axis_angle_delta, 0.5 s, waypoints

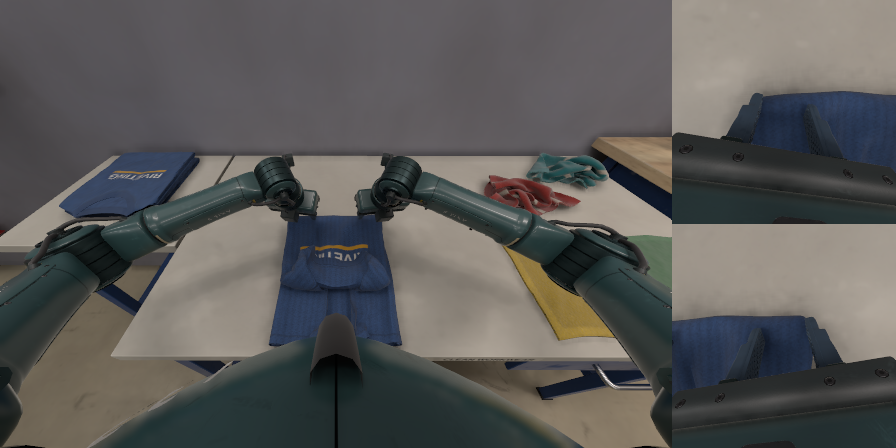R 548 -93 879, 49 10 -87, 17 -98 -1, 48. L 549 89 876, 49 -9 -87, -19 -98 0, 48. Base. Head 0 46. Camera 110 0 1288, 70 0 -72, 0 -100 0

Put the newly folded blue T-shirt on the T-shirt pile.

right position: -0.5 0.3 -1.8; rotation: 0.55 -0.83 0.13 0.1; gripper: 4.5
left position: -0.6 0.0 -1.8; rotation: -0.58 0.04 0.82 0.5; gripper: 3.8
base: 0.0 0.0 0.0
head: -0.1 0.0
